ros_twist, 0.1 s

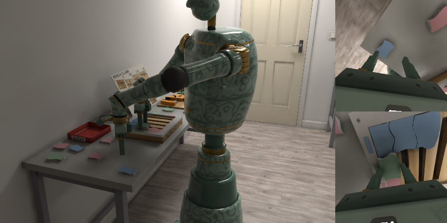R 330 -196 74, 0 -1 -100, -62 -78 0, 51. L 503 137 106, 0 0 -100, -17 -99 0, 65. Base. Camera 702 1379 708, -29 -90 -33, -95 31 -1

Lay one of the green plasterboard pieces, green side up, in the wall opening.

right_twist: {linear: {x: -0.007, y: 0.018, z: -0.003}, angular: {x: 0.00, y: 0.00, z: -0.09}}
right_gripper: {position: 0.041}
left_twist: {linear: {x: 0.000, y: 0.000, z: 0.000}, angular: {x: 0.00, y: 0.00, z: 0.00}}
left_gripper: {position: 0.065}
cmd_vel: {linear: {x: 0.000, y: 0.000}, angular: {z: 0.00}}
